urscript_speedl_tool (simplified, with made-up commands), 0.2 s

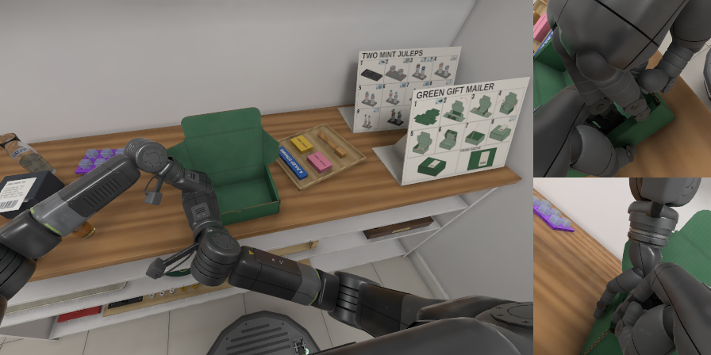R -180 504 302, -21 87 44, -36 -49 79, 0, tips 21 44 80, 17 49 125, 6 43 75, -10 41 66, -22 39 60. L -195 552 351, -18 98 -3, -96 -18 -22, 7, tips 16 -36 124, 21 -59 126, 4 -58 125, -12 -57 122, -28 -56 109. Base. Head -12 48. Camera 1384, 1 77 64, 100 -1 0

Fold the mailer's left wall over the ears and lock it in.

right: speedl(in_tool([-0.005, 0.020, -0.037, -0.03, 0.04, -0.06]), a=5)
right: rq_move(255)
right: set_thumb([0.000, 0.000, 0.000])
right: set_index([0.000, 0.000, 0.000])
right: set_middle([0.000, 0.000, 0.000])
right: set_ring([0.000, 0.000, 0.000])
right: set_little([0.000, 0.000, 0.000])
left: speedl(in_tool([0.000, 0.000, 0.000, 0.00, 0.00, 0.00]), a=5)
left: rq_move(255)
left: set_thumb([0.000, 0.000, 0.000])
left: set_index([0.002, -0.006, 0.001])
left: set_middle([0.000, 0.000, 0.000])
left: set_ring([0.000, 0.000, 0.000])
left: set_little([0.000, 0.000, 0.000])
set_base([0.000, 0.000, 0.00])
set_head([0.00, 0.00])
